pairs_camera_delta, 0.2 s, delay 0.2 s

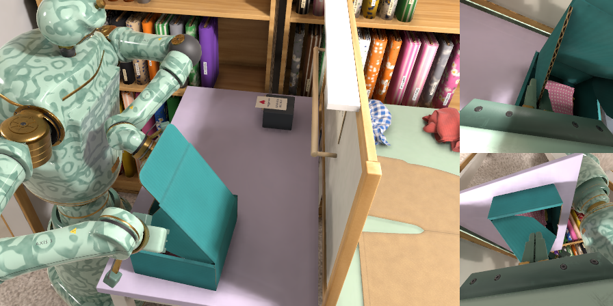R -171 188 895, 11 24 96, -98 -13 14, 1. L -119 68 1099, 74 58 33, -11 59 -80, 3. Base. Camera 944, 0 -75 -66

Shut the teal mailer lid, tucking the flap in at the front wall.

R: position x=+4 y=-19 z=-20 grip=+5 | L: position x=+0 y=+0 z=+0 rotation rx=-0.1 ry=+0.2 rz=-0.3 grip=+1
